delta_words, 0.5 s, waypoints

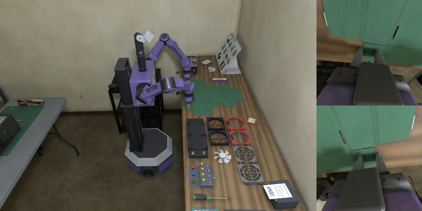R 157 1150 1418, 0 100 7, -6 7 -100, 38. L 179 1150 1745, 0 100 -7, -6 -7 -100, 37. Base. Camera 1964, -5 62 78, 100 8 0

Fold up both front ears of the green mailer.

R right 4 up 17 away 7 tipnear 7 close 2 L right 1 up 17 near 10 tipaway 7 close 1 B500500500
